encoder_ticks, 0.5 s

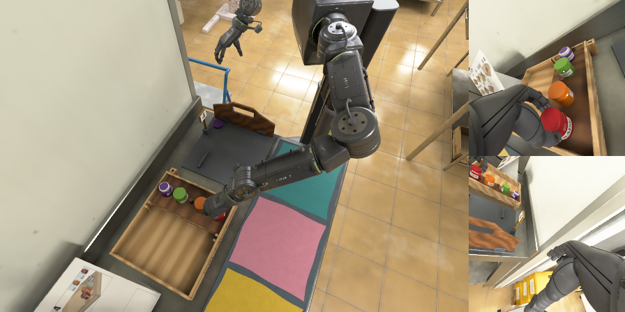R joints 138 13 -139 140 46 -43 124, 378 -29 223, 0 0 -100, 92 39 0, 81, tips 13 -10 103, 18 89 104, 3 90 105, -11 90 102, -24 88 86. L joints 80 89 -110 87 75 -24 22, 453 566 84, 1 1 -100, -98 -21 -1, 37, tips 11 -11 104, 20 -61 105, 5 -61 105, -9 -36 47, -18 -35 43. Torso joints 842. Base. Camera 381 839 857, 0 -53 -85, -100 5 -3
3614,2191,468,3646,2567,1558,3453,81,13,-10,103,18,89,104,3,90,105,-11,90,102,-24,88,86,2963,3059,791,3039,2905,1780,2301,37,11,-11,104,20,-61,105,5,-61,105,-9,-36,47,-18,-35,43,842,0,0,2048

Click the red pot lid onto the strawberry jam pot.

3614,2191,468,3646,2567,1558,3453,81,13,-10,103,18,89,104,3,90,105,-11,90,102,-24,88,86,2959,3056,788,3035,2904,1786,2304,22,13,-31,101,19,-53,104,5,-49,101,-9,-36,47,-18,-34,43,842,0,0,2048
